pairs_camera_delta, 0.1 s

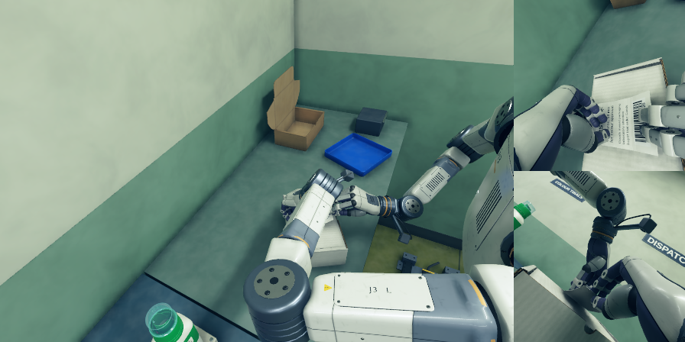R 221 121 868, -85 29 43, -52 -58 -63, 0, tips 14 42 124, 23 53 125, 5 52 125, -10 44 56, -22 42 51. L 140 142 878, 13 80 59, 52 45 -72, 10, tips 15 -34 125, 21 -59 125, 4 -59 125, -13 -60 122, -28 -62 109. Base. Camera 1564, -9 -76 -64

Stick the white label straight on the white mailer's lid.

R: position x=+1 y=+2 z=+1 rotation rx=-0.1 ry=-0.1 rz=+0.2 grip=+1 thumb thumb_x=+0 thumb_y=+11 thumb_z=-4 index index_x=-1 index_y=-7 index_z=-3 middle middle_x=+0 middle_y=-7 middle_z=-4 ring ring_x=+0 ring_y=+0 ring_z=+0 little little_x=+1 little_y=+0 little_z=+1 | L: position x=+1 y=+8 z=+10 rotation rx=+0.3 ry=-0.1 rz=+0.0 grip=-1 thumb thumb_x=+0 thumb_y=+0 thumb_z=+0 index index_x=+0 index_y=-1 index_z=+0 middle middle_x=+0 middle_y=-1 middle_z=+0 ring ring_x=+0 ring_y=+1 ring_z=-1 little little_x=+0 little_y=+0 little_z=+0 | base forward=+0 left=+0 turn_left=+0.0
